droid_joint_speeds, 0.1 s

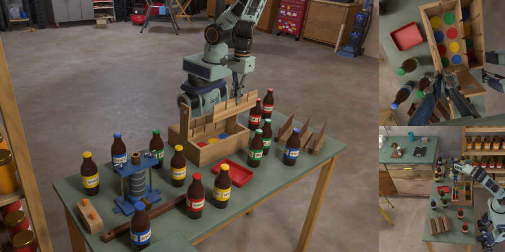R joints -7 37 -61 106 39 60 25, 397 -287 249, 1 1 -100, -100 8 -1, 5. Torso joints 432. Base. Camera 1082 -1294 779, -60 63 -49, 71 70 5

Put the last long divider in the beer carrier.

[0.56, 0.16, 0.17, -0.02, 0.12, -0.11, -0.40, 1.00, 0.000, 0.000, 0.000, 0.00]
